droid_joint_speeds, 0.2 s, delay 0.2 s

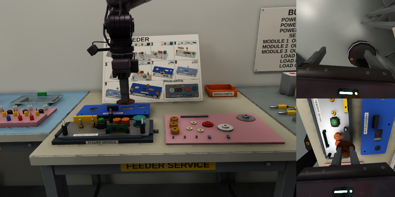R joints 62 35 -88 85 -73 -21 96, 468 -160 103, 1 0 -100, 64 -77 0, 21. L joints 74 59 -94 85 -71 -7 115, 486 355 158, 0 0 -100, 0 -100 0, 110. Torso joints 945. Base. Camera -14 278 307, 63 -71 -31, -76 -65 -4

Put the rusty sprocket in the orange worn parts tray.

[-0.23, 0.86, 0.00, 0.64, 0.26, -0.05, -0.27, 1.00, 0.00, 0.00, 0.00, -0.01, 0.00, 0.00, 0.00, 0.00, 0.000, 0.000, 0.000, 0.00]
